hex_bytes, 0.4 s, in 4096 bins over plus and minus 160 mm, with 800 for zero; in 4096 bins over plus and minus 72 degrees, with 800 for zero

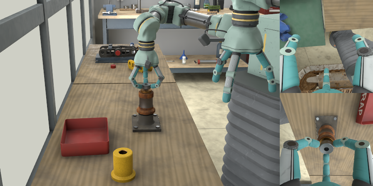R 25 439 1263, 0 100 0, -89 0 47, 39, tips 0 -27 131, 24 13 132, -24 13 132. L 239 275 796, 0 100 0, -46 0 89, 142, tips 0 82 147, 71 -41 147, -71 -41 147. Base. Camera 1448, 0 34 94, 100 0 0

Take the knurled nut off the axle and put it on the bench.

7FF7FB8088037F9DAFB65800800800800800800800800800800800800800800800000800800800800800800800800800800800800
